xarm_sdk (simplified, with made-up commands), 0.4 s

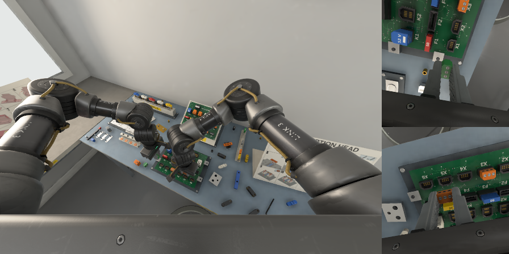R 341 27 93, 0 0 -100, 42 91 0, 22. L 420 180 117, 0 0 -100, -91 42 0, 14. Base. Head 0 52. Camera 126 0 738, 62 0 -79, 0 -100 0
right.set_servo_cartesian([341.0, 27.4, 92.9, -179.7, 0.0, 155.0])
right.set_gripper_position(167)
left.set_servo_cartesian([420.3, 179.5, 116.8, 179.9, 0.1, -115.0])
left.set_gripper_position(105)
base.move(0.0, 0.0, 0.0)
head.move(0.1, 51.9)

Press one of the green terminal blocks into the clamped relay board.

right.set_servo_cartesian([340.6, 27.5, 80.7, -179.9, 0.2, 155.1])
right.set_gripper_position(0)
left.set_servo_cartesian([419.8, 179.7, 117.0, 179.9, 0.1, -115.0])
left.set_gripper_position(0)
base.move(-0.1, 0.0, 0.0)
